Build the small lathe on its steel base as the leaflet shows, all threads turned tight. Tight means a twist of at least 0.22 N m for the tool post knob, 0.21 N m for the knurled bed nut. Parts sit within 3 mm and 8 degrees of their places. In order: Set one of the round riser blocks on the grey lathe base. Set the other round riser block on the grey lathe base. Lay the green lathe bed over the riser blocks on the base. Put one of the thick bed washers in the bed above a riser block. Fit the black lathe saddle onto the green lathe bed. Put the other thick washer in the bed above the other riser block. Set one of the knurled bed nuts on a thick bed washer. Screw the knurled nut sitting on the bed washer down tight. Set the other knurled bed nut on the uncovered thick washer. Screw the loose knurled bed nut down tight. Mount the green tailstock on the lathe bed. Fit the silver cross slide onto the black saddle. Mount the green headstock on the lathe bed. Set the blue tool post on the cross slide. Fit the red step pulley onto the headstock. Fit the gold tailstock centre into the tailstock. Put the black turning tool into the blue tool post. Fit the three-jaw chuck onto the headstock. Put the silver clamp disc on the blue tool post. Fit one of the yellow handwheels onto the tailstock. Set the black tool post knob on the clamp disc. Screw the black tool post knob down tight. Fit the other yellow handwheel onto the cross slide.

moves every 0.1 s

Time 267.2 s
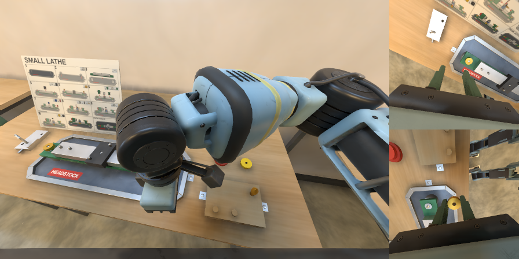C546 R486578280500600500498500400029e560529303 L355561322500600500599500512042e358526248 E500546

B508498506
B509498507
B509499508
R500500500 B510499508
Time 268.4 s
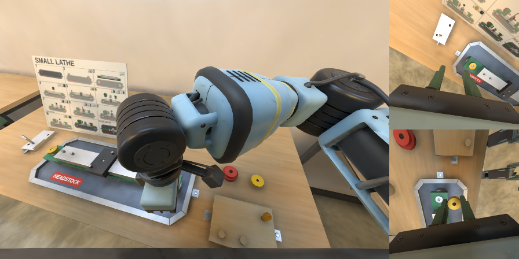C546 R486578280500600500498500400029e560529303 L355561322500600500599500512042e358526248 E500546

B510498508
B510498508
B510498508
B509499507
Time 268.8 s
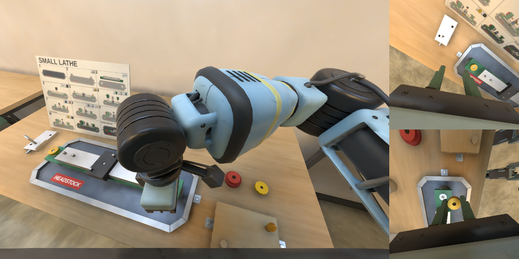C546 R486578280500600500498500400029e560529303 L355561322500600500599500512042e358526248 E500546

B508499507
B508499506
B508498506
B507499505
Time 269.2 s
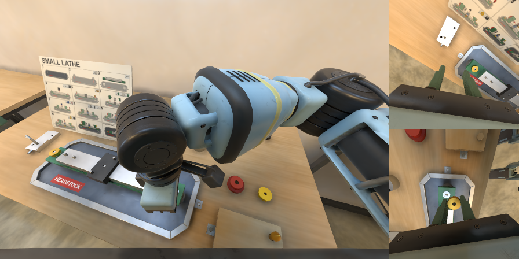C546 R486578280500600500498500400029e560529303 L355561322500600500599500512042e358526248 E500546

B506499505
B504499504
B503499503
B503499502
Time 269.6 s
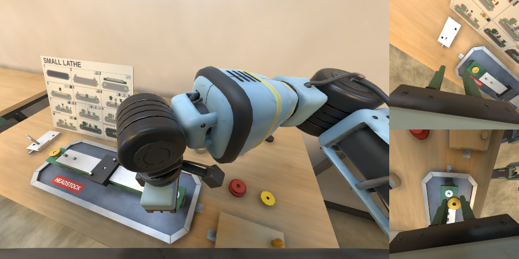C546 R486578280500600500498500400029e560529303 L355561322500600500599500512042e358526248 E500546

B503500502
hold
hold
hold
